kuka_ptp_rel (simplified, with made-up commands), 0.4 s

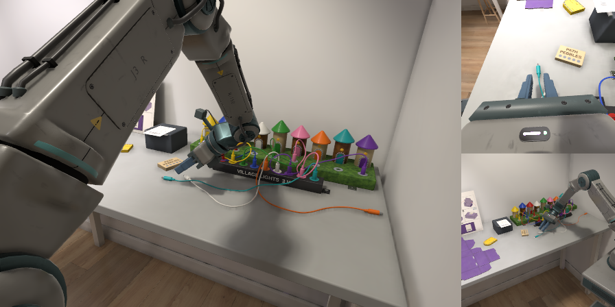R joints 6 48 -6 91 61 68 44, 625 75 902, 4 77 -64, 100 -5 0, 22. Torso joints 510. Base. Camera -2 -196 1228, 90 19 -38, 22 -98 3

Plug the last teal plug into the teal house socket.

PTP_REL {A1 -0.32, A2 0.46, A3 0.26, A4 -0.07, A5 0.33, A6 -0.59, A7 -0.10}
